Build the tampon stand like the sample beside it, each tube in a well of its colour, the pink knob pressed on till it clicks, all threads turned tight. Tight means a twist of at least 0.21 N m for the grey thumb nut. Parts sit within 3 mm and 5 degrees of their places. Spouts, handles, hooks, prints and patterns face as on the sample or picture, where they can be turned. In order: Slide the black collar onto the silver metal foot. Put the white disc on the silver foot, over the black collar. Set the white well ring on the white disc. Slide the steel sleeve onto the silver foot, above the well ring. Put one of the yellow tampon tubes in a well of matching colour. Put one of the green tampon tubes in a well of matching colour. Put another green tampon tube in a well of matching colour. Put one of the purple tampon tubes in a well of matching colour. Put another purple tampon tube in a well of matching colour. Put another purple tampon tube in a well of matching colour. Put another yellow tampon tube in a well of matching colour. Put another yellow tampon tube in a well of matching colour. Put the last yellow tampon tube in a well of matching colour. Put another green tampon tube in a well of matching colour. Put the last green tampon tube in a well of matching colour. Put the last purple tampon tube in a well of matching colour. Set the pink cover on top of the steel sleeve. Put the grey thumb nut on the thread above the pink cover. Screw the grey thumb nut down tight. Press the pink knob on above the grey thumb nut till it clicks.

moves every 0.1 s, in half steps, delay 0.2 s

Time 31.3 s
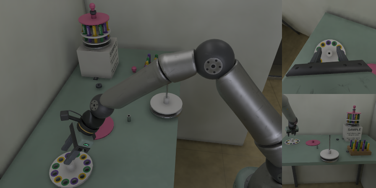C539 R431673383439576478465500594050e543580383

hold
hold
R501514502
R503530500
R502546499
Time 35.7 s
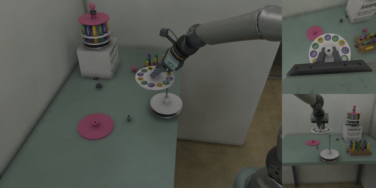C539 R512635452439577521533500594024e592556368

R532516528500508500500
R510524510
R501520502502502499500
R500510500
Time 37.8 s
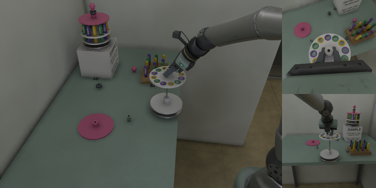C539 R523644463444578526542500591024e591557374

R500512500
R500512500
R500510500
R500510500
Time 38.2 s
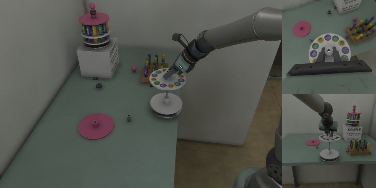C539 R524647463444578526542500591024e591558375

R500508500
hold
hold
R500512500501500502500
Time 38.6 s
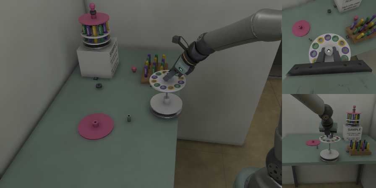C539 R524649463444578526542500591024e590558376

R502528499504500505500
R502550499
R503564500
R501570502
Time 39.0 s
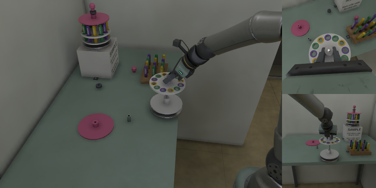C539 R524653462442577528542499591024e590558377

R500564500
R502546499
R502528499
R502514499
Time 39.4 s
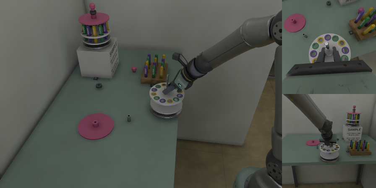C539 R524667463442577527542499591024e587561385

R500508500
hold
hold
R500500500498500501518
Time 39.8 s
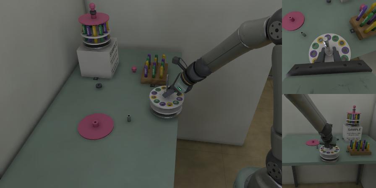C539 R524670462442577527542499591024e587562388

hold
R500500500500500500500
hold
hold
hold
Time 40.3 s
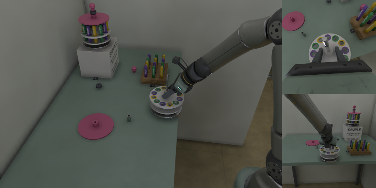C539 R524670462442577527542500591042e587562388

R509488495
R521470488
R537446476
R544434466500500500492
R530436454
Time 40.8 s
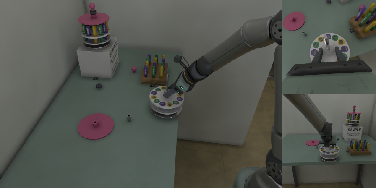C539 R526667461442577527542500591042e588561385

R503452449499500498500
R466480450497500492500
R435506452493500488500
R416526464491502482500
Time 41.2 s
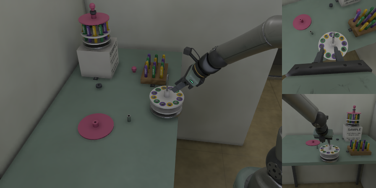C539 R532654452442577527542500591034e595556368

R411536473490502480500
R407542481490502480500
R406544487488502479500
R408544493490502477500
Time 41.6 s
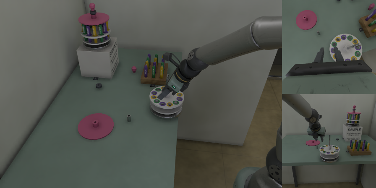C539 R515658444452585523543500590034e589557371

R412544501491504479500
R418544503491504482500
R431540506492502483500
R454530506494500489500
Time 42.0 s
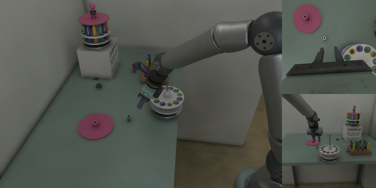C539 R495668442467593516545500590034e570564381

R475522504497500492500
R491514505
R496508501
hold
